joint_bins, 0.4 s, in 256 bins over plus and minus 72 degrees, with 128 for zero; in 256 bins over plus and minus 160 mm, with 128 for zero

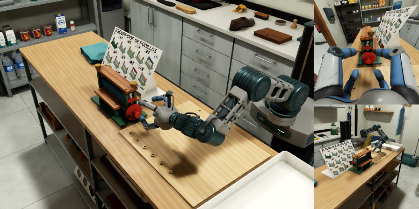R joints -33 33 56 84 76 4 -168, 635 -236 143, 9 -97 -23, -64 12 -76, 76, tips 0 -49 158, 47 0 158, 0 47 158, -47 0 158. Torso joints 589. Base. Camera 1185 644 875, -46 -69 -56, -83 56 0

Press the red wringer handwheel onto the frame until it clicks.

123 129 121 131 131 130 135 255 128 102 128 152 128 129 128 152 129 105 128 129 128 128 128 128
